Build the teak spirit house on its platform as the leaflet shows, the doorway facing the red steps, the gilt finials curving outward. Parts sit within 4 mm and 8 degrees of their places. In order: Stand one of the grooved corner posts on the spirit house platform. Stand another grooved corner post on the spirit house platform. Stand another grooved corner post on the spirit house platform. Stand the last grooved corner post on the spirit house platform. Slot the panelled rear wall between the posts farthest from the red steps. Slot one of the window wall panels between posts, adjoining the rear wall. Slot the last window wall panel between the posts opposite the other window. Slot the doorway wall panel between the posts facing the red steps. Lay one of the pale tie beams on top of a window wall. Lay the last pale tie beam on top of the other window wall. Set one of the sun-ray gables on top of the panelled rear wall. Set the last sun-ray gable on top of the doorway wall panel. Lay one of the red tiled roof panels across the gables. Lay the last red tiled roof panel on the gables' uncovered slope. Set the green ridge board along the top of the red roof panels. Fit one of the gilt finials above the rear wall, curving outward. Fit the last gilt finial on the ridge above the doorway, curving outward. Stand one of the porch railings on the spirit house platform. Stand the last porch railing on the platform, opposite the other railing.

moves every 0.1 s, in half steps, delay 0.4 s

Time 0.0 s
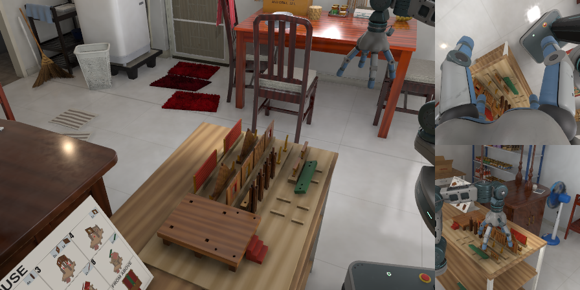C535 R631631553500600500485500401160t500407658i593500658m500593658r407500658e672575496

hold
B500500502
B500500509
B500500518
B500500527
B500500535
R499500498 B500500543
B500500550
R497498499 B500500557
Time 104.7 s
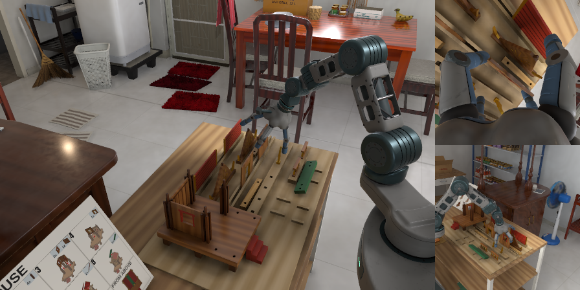C535 R538689538461591518543501590101t500441657i598500656m500561657r402500656e593586480

hold
hold
R495510503503500496500
R492520506505500496500
R490526507505500497500
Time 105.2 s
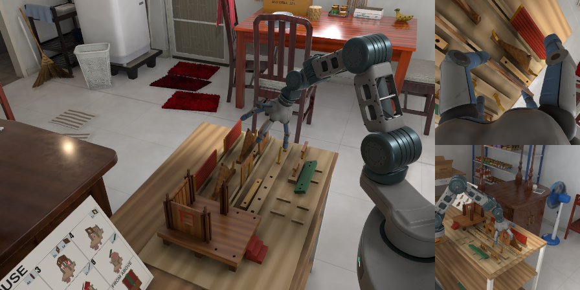C535 R539683538461591517543501590102t500440657i598500656m500561657r402500656e594583477

R492524506505500497500
R495514503
hold
hold
hold
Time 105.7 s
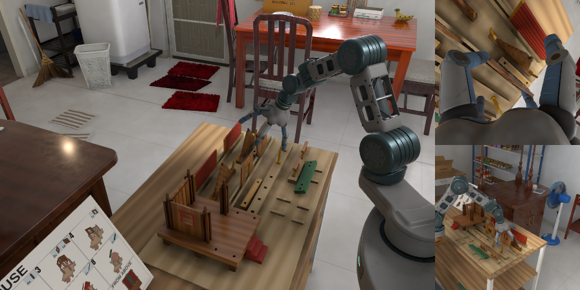C535 R537688540464591520543497590102t500440657i598500656m500561657r402500656e592585478

R503486507502500499500
R504470514504498498500
R508454518506494499500
R509448515508490498500
R505458496508488498500e521486484
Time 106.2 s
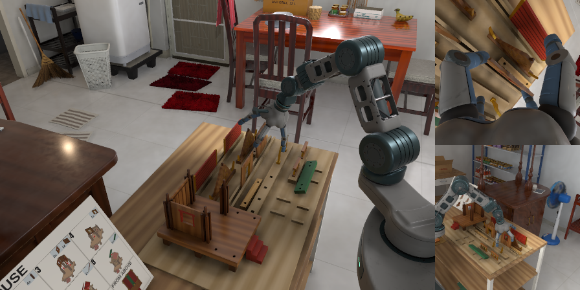C535 R537688540464591521543496590102t500440657i598500656m500561657r402500656e591585479

R497480475506490499500
R491514471501500502500
R487540477495510504500
R490548487494512505500
R496538495495510504500
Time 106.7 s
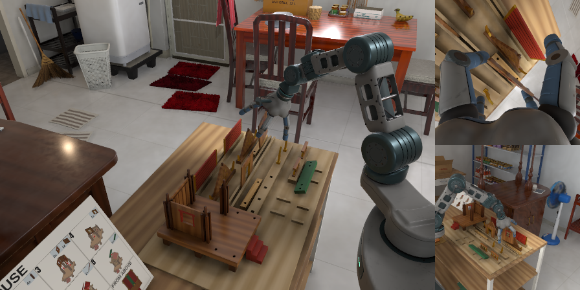C535 R538678542464590524536490593102t500440657i598500656m500561657r402500656e594582475

R499520498
hold
R500500500
hold
hold
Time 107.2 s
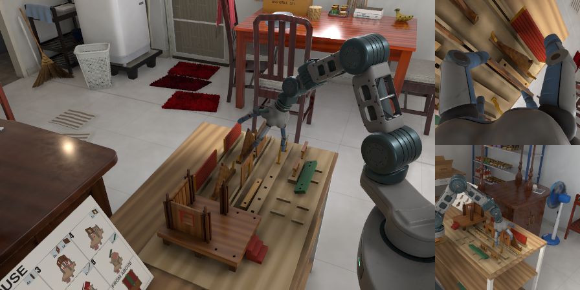C535 R536687538462590524543494590102t500440657i598500656m500561657r402500656e592583476

R506498499
R513498499
R511498499
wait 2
R500506500
R499514503
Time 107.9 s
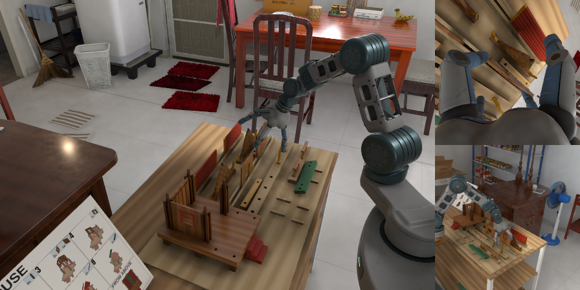C535 R537687538462590524543494590102t500440657i598500656m500561657r402500656e593583476

R499518503
R500520500
R500520500
R500518500
hold
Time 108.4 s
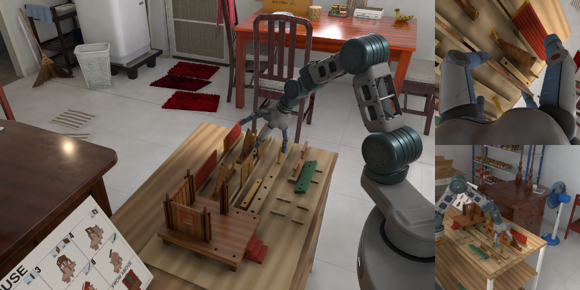C535 R538689538462590524543494590102t500440657i598500656m500561657r402500656e593584477

hold
hold
hold
Rt500488500m500508500r501500500
Rt500485499m500509499
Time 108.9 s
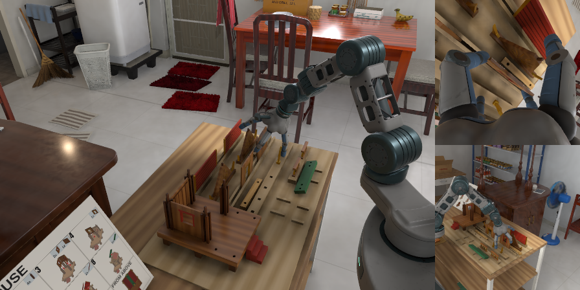C535 R537693538462590524543494590102t500440657i598500656m500561657r402500656e591585479

Rt500484499
Rt500490499m500509499
Rt500500501m500503500
Rt500505501m500501501
Rt500506501
hold
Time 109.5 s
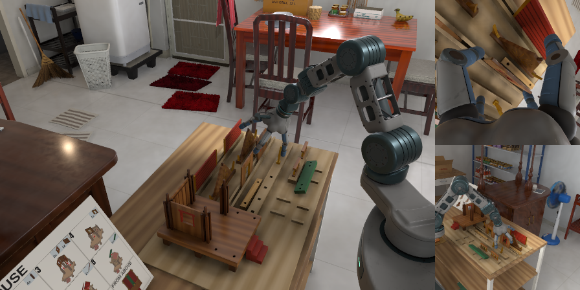C535 R538693538462590524543494590122t500427657i598500656m500568657r403500656e591585479

hold
R500482500
R500462500
R500454500
R500458500
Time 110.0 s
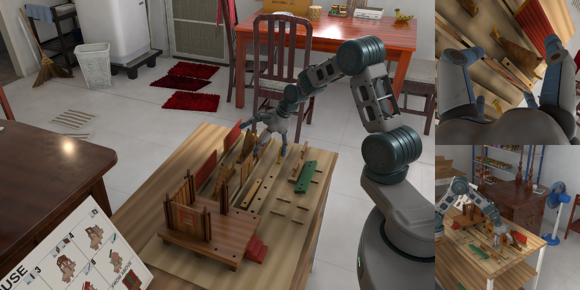C535 R538693538462590524543494590123t500429657i598500656m500571657r403500656e591585479

R500474500
hold
hold
hold
hold
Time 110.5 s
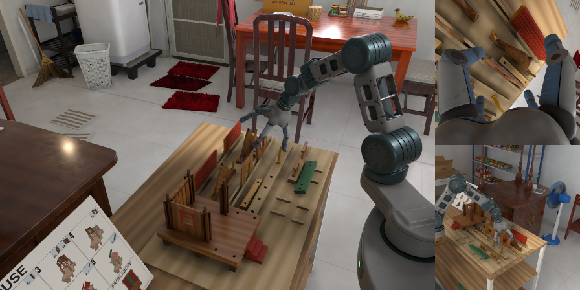C535 R538684538462589524543494590122t500429657i598500656m500571657r403500656e594582475

hold
Rt500497501i499500501m500503501
Rt500493502i498500501m500510502r501500501
Rt500486501i497500501m500514501r503500501
Rt500485500i497500501m500514500
Rt500485498m500514498r503500501
hold
Rm500506499
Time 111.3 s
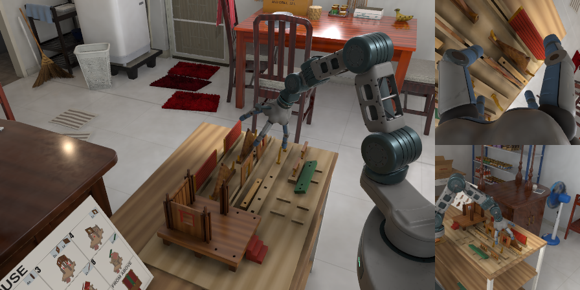C535 R538683538462590524543494590133t500424659i597500656m500577659r403500656e594582474

hold
R500496500t500506500i493500500m500493500r507500500
R500484500t500513500i487500500m500487500r513500500
R500472500500502500500t500512500i487500500m500488500r512500500
R500470500497504499500t500512500i488500500m500489500r511500500
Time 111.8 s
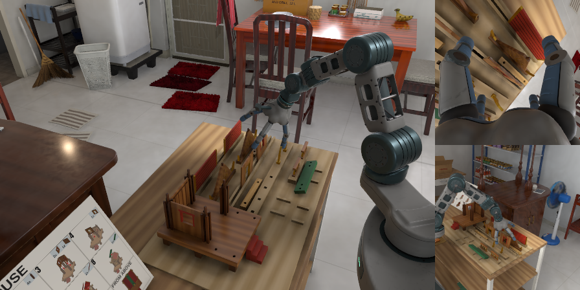C535 R538683538462590524543494590160t500407657i594500657m500593657r407500657e594582474

R498474501495508498500t500512500i488500500m500489500r512500500
R498486501492512497500t500512500i488500500m500488500r512500500
R498496501491512495500t500512500i488500500m500489500r511500500
R497502499489512496500t500512500i488500500m500489500r511500500
R498500501491514495500t500512500i488500500m500489500r511500500
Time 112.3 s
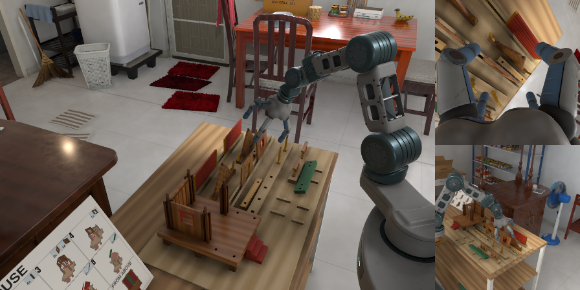C535 R538677538463590524545495589137t500423657i579500657m500579658r421500658e595580472

R499500503491514495500t500512500i488500500m500489500r512500500
R498500501491512495500t500512500i488500500m500489500r512500500
R498500501491512495500t500512500i488500500m500488500r512500500
R498500501491514495500t500512500i488500500m500488500r512500500
R498500501493514494500t500512500i488500500m500488500r512500500
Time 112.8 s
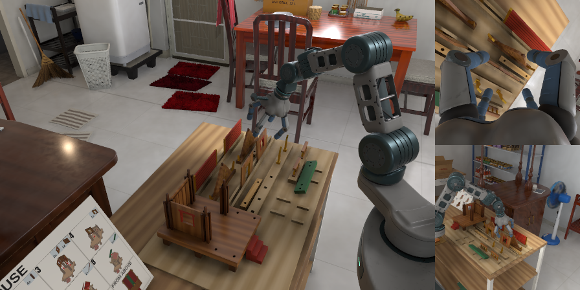C535 R537676538469593520555500583101t500442658i561500657m500562658r438500658e592581472

R498500501493512494500t500512500i488500500m500488500r513500500
R498500501492512497500t500512500i488500500m500487500r513500500
R498500501491514495500t500512500i488500500m500487500r513500500
R498500501493514494500t500506500i488500500m500487500r513500500
R496500500493514494500t500504500i495500500m500494500r506500500
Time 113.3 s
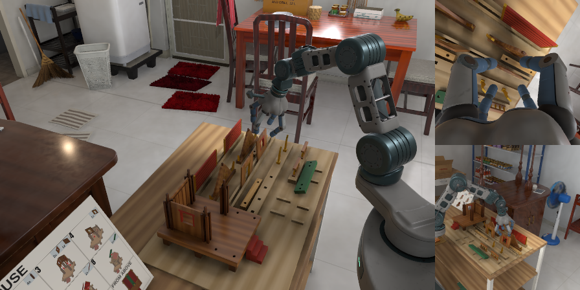C535 R537677538475596516565504576066t500461658i544500658m500546658r455500658e589582474

R498500501493514494500i495500500m500494500r505500500
R501500502493514494500t500504499i496500499m500496498r504500498
R498500501495512494500t500506498i491500497m500491497r509500497
R498500501495512494500t500499500i498500500m500498500r501500500
R498500501493514494500t500498501
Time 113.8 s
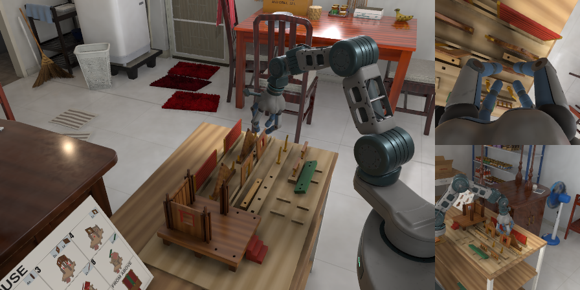C535 R537677538481598511574506567037t500473658i529500658m500530658r472500658e585584475

R498500501493514494500t500497501
R498500501495514494500
R498500501495514494500
R498500501495514494500
R498500501495514494500
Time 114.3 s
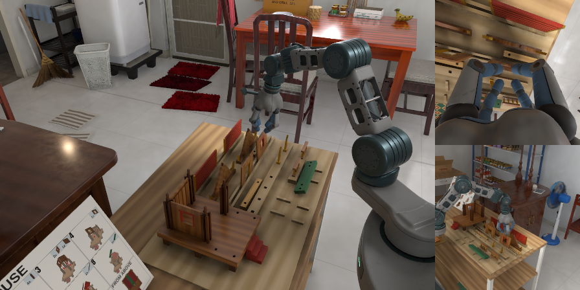C535 R537677539488599507582506556031t500475657i525500657m500525657r475500657e582587477

R498502501495514494500
R498500501495514494500
R499500503495514494500
R498502501497512493500
R498512501497510495500
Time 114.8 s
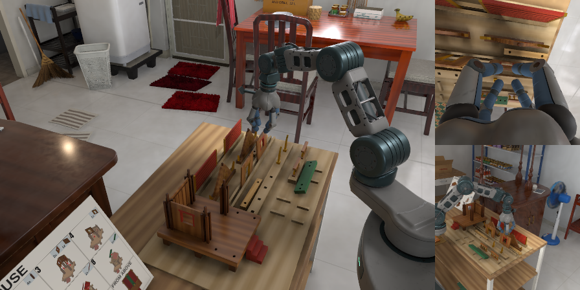C535 R536677539494600503589504545032t500474657i526500657m500525658r474500657e578590479

R500524500
R501532502499502498500
R500536500
R499530498
R502522499
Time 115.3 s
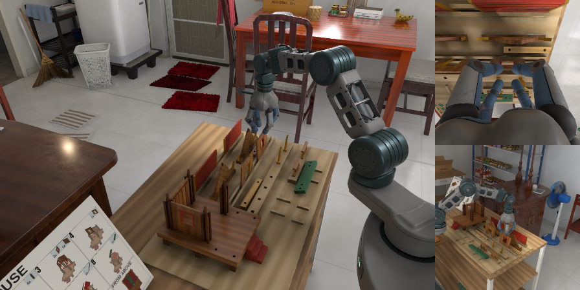C535 R536679539500600500594500534032t500474657i526500657m500525658r474500657e574593481

R505514497
R509512496
R507506497
hold
hold
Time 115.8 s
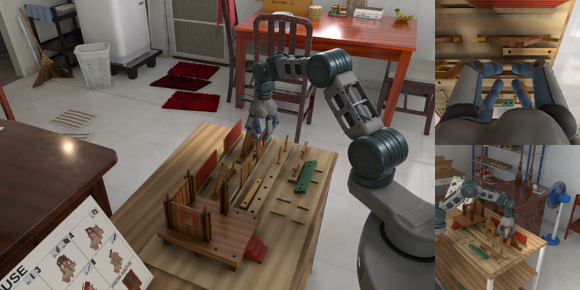C535 R536686539500600500594500534032t500474657i526500657m500525658r474500657e573596482

Rt500505500i495500500m500495500r505500500
hold
Rt500505500i495500500m500495500r505500500
Rt500505500i495500500m500495500r505500500
Rt500505500i495500500m500495500r505500500
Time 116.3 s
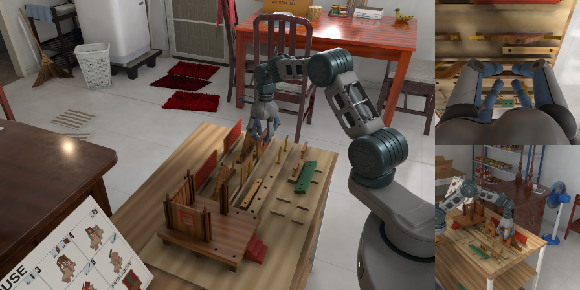C535 R538687538500600500594500534032t500474657i526500657m500525658r474500658e574595482

Rt500505500i495500500m500495500r505500500
Rt500505500i495500500m500495500r505500500
Rt500505500i495500500m500494500r505500500
Rt500503498i496500498m500496498r504500498
Rt500508495i488500493m500487493r512500493
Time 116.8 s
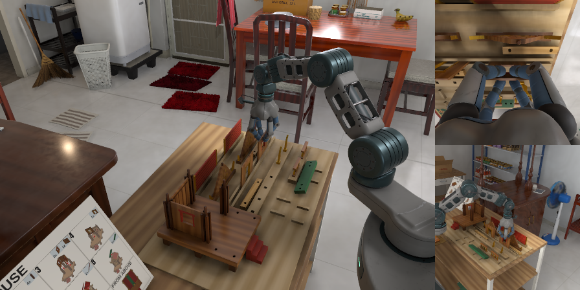C535 R538687538500600500594500534016t500483658i518500657m500518658r482500658e574595482

Rt500513492i481500488m500480487r520500487
Rt500514492i479500487m500478486r522500486
R500496500r521500488
R500482500r520500488
R499462498
R496444491501496502500
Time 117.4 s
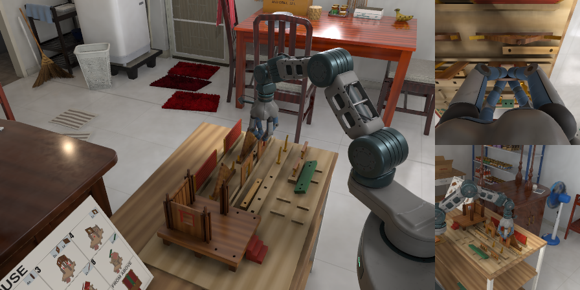C535 R538687538500600500594500534009t500486657i514500657m500514657r486500657e573595482

R489434476500488500500
R477426451500472500500e509466463
R463418427500458500500
R458418409500450500500
R452422403499446498500
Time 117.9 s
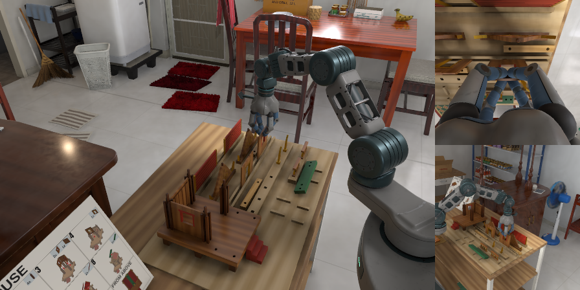C535 R537680538500600500594500535008t500487656i513500656m500514657r486500657e575592480

R449428400499446498500
R448432398497446499500
R446434399497446499500
R444436398499448498500
R439438398499448498500
